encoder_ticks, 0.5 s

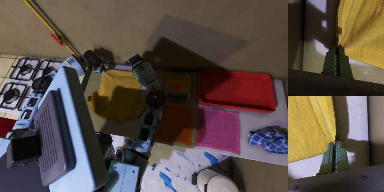R joints 112 16 -96 53 83 -72 -51, 687 -152 29, 17 0 -99, 99 1 17, 4. L joints 113 14 -96 52 84 -72 -50, 689 143 30, 17 0 -99, -99 0 -17, 4. Torso joints 380. Base. Camera 201 -351 898, 33 16 -93, 17 -98 -11
3327,2228,952,2655,2996,1227,1468,4,3328,2210,950,2638,2999,1224,1476,4,380,0,0,2048

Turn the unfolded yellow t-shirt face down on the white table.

3328,2226,954,2650,2994,1229,1466,36,3329,2204,952,2626,2998,1224,1470,36,380,0,0,2048
